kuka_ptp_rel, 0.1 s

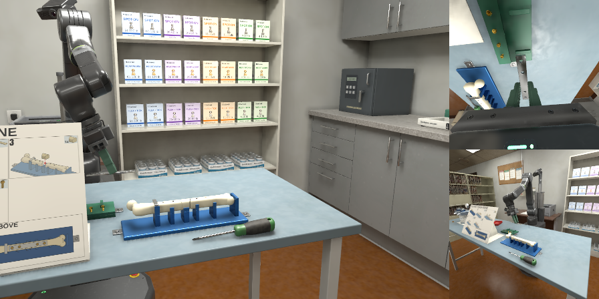R joints -9 28 83 23 67 -89, 533 97 966, 0 37 -93, -100 2 0, 15. Torso joints 392. Base. Camera 1522 51 1227, -91 35 -21, 36 93 1

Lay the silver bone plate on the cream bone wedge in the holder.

PTP_REL {A1 -1.79, A2 1.59, A3 -2.96, A4 -0.28, A5 0.58, A6 2.26}
GRIP(10.5)
